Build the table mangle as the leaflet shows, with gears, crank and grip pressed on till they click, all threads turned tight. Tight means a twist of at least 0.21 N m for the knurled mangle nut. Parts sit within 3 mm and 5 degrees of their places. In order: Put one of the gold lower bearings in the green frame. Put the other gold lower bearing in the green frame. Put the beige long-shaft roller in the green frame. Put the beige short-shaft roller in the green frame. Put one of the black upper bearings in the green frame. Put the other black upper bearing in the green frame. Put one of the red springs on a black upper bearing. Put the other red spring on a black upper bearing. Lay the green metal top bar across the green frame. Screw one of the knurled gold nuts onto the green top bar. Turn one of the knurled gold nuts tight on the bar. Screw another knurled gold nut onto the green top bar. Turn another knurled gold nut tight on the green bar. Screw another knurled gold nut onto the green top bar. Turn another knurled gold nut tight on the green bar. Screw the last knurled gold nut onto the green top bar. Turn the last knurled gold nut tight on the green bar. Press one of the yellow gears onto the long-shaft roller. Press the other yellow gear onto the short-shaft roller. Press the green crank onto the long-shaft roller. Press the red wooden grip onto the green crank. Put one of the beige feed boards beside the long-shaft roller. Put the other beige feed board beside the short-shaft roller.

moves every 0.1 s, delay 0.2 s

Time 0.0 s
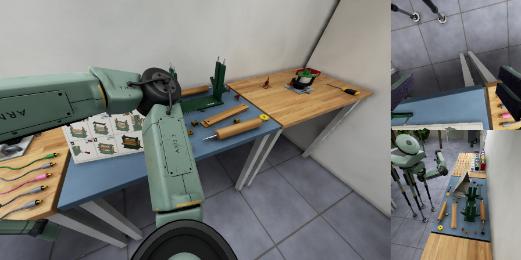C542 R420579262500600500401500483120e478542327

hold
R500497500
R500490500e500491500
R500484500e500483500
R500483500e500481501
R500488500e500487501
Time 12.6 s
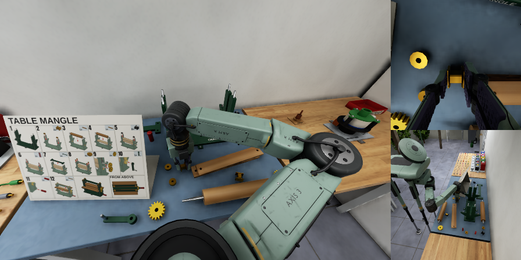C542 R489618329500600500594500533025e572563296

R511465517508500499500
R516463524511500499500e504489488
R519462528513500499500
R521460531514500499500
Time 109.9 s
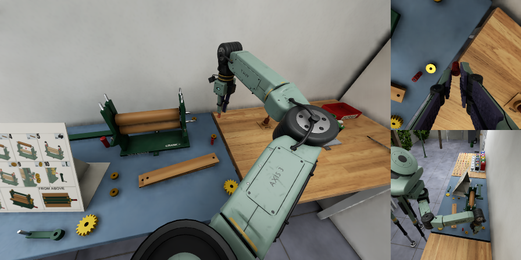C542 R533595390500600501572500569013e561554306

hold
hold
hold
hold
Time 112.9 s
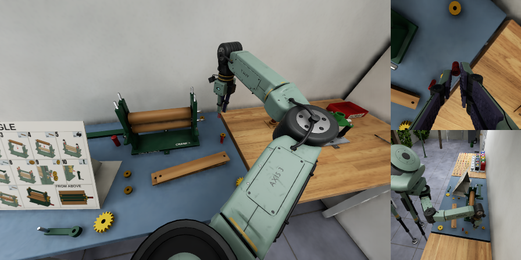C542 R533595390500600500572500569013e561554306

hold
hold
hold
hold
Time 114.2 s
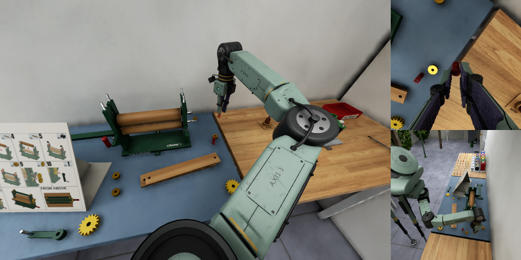C542 R533595390500600500572500569013e561554306

B500500500
B500502500
B500510500
B500520500
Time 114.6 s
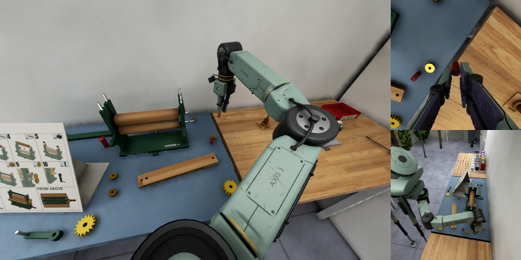C542 R533595390500600501572499569013e561554306

B500528500
B500532500
B500534499
R500500500 B500533499
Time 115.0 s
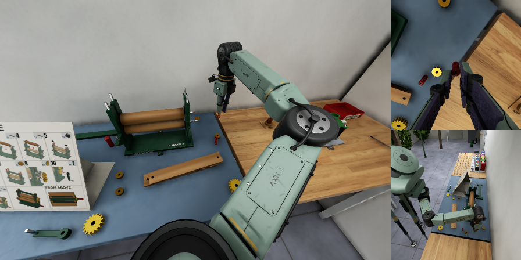C542 R533595390500600501572500569013e559554306

B500529500
B500522500
B500513500
hold
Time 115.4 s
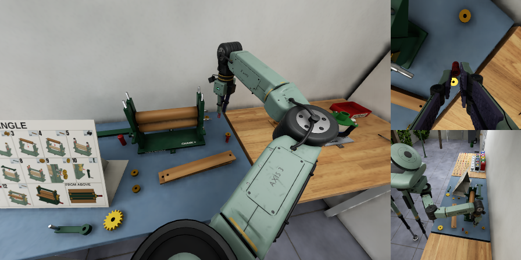C542 R533595390500600501572499569013e560554306

hold
hold
hold
hold
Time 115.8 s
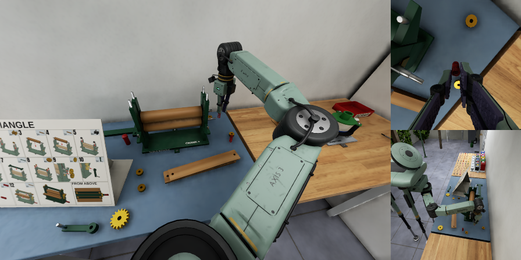C542 R533595390500600501572500569013e561554306

hold
hold
B500496500
B500488500
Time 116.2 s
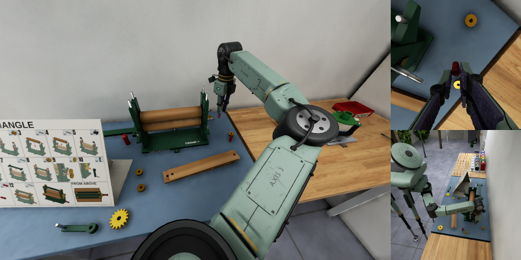C542 R533595390500600501572500569013e561554306

B500479500
B500474500
B500474500
B500482500
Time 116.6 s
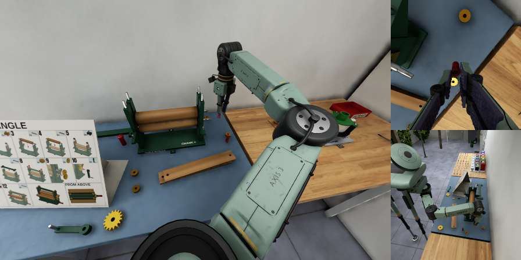C542 R533595390500600501572499569013e561554306

B500493500
hold
hold
hold
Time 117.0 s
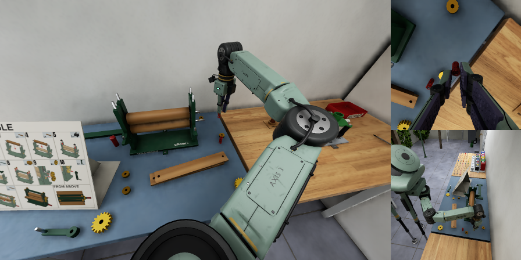C542 R533595390500600501572500569013e561554306

hold
hold
hold
R498494499500502500500
R494486498501504499500
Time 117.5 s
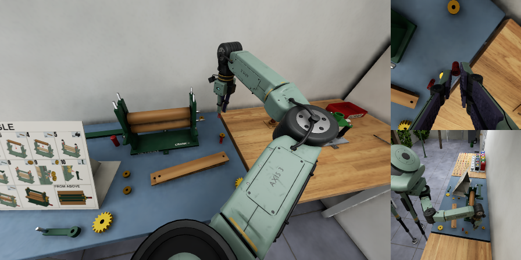C542 R533595390500600501572500569013e561554306

R489473496502507498500
R484461493502511498500
R481454491502513499500
R478451491502514499500
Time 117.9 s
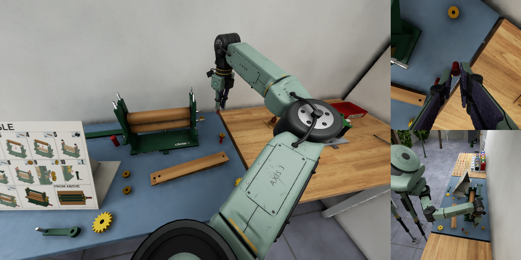C542 R529584389502600503579496561013e559547306

R475453488501515500500
R472455485500515501500
R472460482499514501500
R470466479499514502500
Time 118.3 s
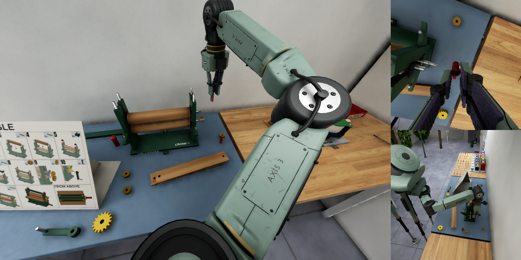C542 R518563383503600504591495541013e552535305

R468477478498514502500
R468487480497512502500
R474496486498508502500
R483501492499505502500
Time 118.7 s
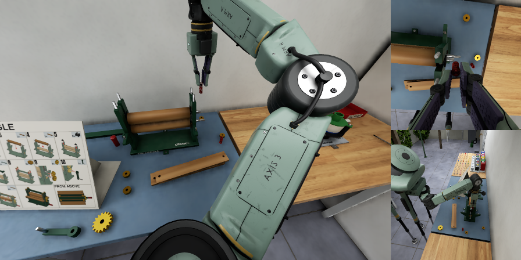C542 R504552374502600501598498522013e547528304

R493502496499503501500
hold
hold
hold
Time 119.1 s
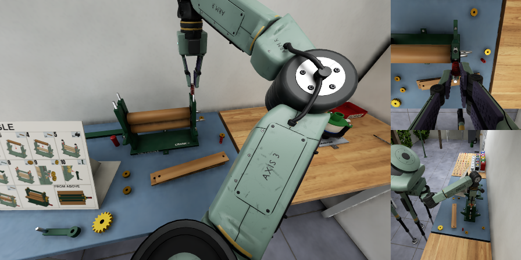C542 R499552372500600500599500517013e546527303

R500503500
R499507500501500501500
R500511501
R500514501
R500517500
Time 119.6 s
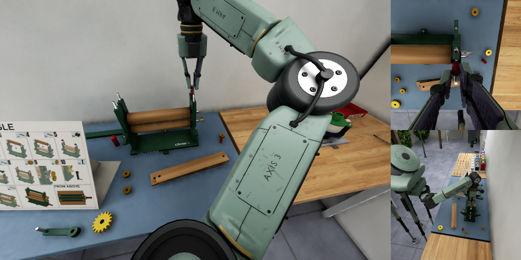C542 R499555372500600501599500517013e548529303

R500518500
R500515500
R500511500
R500508500
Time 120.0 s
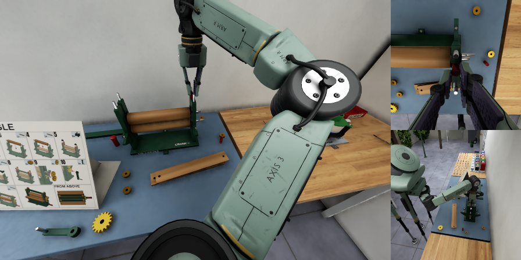C542 R499562372499600501599500517013e550531303

R500506500
hold
hold
hold
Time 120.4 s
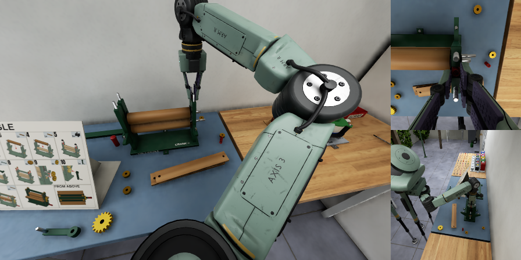C542 R499565372499600501599500517013e551533303

R500500500500500500510
R500500500500500500504
R500498500
R500490500
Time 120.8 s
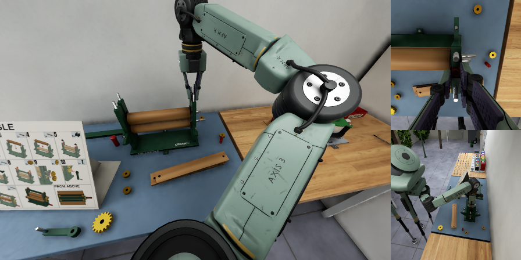C542 R499565372499600501599500517017e551533303

R500484500
R500488500
hold
R500500500
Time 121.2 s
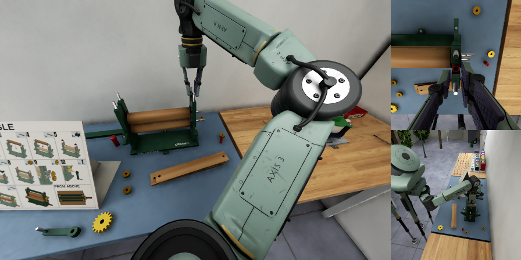C542 R499560372499600501599500517017e550531303

hold
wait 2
R507503504
R512506507
R510509505
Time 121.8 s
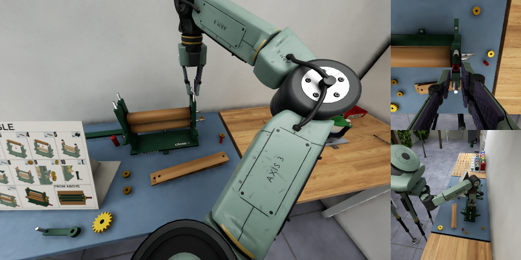C542 R499560372499600501599500517017e550531303

R503510501
R500509500
R500507500
R500504500
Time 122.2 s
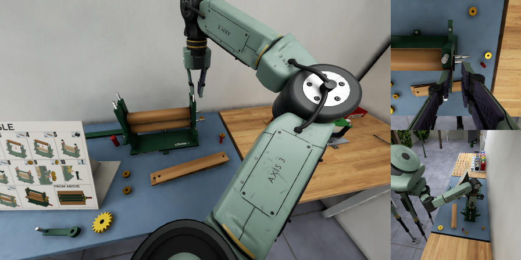C542 R503564374499600501599500517017e552533303

R500503500
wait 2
R500500500
R500497500
R500491500
